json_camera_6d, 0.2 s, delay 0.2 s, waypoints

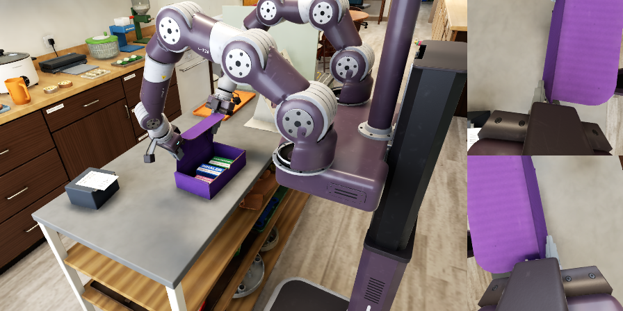R -81 -96 1171, -33 93 19, -83 -38 40, 8. L -184 -4 1031, 20 47 86, 84 37 -40, 7. Base. Camera 673, -5 -84 -53
{"right": {"position": [-0.081, -0.096, 1.171], "rotation": [-0.444, 0.030, -0.895, -0.835, -0.377, 0.401], "gripper": 0.008}, "left": {"position": [-0.184, -0.004, 1.031], "rotation": [0.507, -0.798, 0.325, 0.839, 0.372, -0.396], "gripper": 0.007}, "base": [0.000, 0.000, 0.000]}

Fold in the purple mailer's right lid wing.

{"right": {"position": [-0.081, -0.096, 1.171], "rotation": [-0.444, 0.031, -0.896, -0.833, -0.382, 0.400], "gripper": 0.050}, "left": {"position": [-0.184, -0.003, 1.032], "rotation": [0.503, -0.802, 0.321, 0.839, 0.365, -0.404], "gripper": 0.050}, "base": [0.000, 0.000, 0.000]}
